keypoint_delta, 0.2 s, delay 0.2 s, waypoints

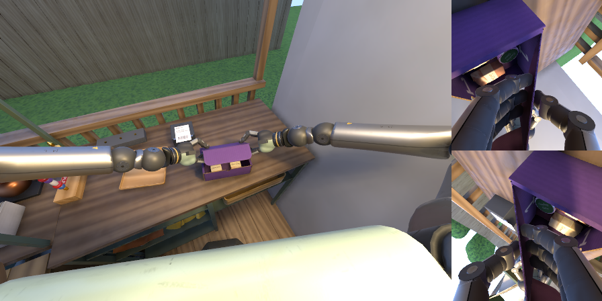R 75 525 426, -81 53 26, 15 62 -77, 0, tips 0 -14 143, 23 1 147, 0 4 146, -23 9 143. L -82 523 394, 65 53 55, -16 -61 77, 1, tips 0 14 143, 23 -1 147, 0 -5 145, -23 -10 143. Base. Head -7 53. Camera 657, 0 80 60, 100 0 0

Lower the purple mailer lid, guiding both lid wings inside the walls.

R505517484498483516497488520t500522489i500479487m500488494r500495498 L503517484496486513494484523t500478489i500519488m500515493r500504498 B500500500 E499501
